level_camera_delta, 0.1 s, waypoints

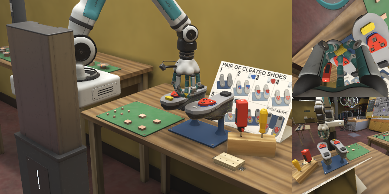R 156 573 1582, 0 100 0, 72 0 70, 21, tips 0 -19 146, 24 -7 147, 10 14 146, -11 15 146, -23 -7 147. Base. Camera 809, -1 35 94, 100 2 0

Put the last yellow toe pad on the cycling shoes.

R534506473500508500485t500508496i483503492m499491496r501492497l515505492 B500500500
